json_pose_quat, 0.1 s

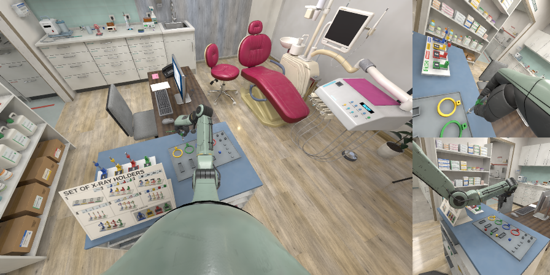R 718 174 164, 4 11 -99, 38 92 12, 1, tips 20 43 149, 21 71 150, 8 53 78, -14 51 69. Base. Camera 107 2 871, 64 2 -77, 3 -100 0
{"arm": {"position": [0.718, 0.174, 0.164], "rotation": [0.010, 0.193, 0.980, 0.058], "gripper": 0.001, "thumb": [0.020, 0.043, 0.149], "index": [0.021, 0.071, 0.150], "middle": [0.008, 0.053, 0.078], "ring": [-0.014, 0.051, 0.069]}, "base": [0.000, 0.000, 0.000]}

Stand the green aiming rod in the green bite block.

{"arm": {"position": [0.690, 0.230, 0.166], "rotation": [0.000, 0.107, 0.993, 0.058], "gripper": 0.000, "thumb": [0.020, 0.049, 0.147], "index": [0.022, 0.065, 0.148]}}
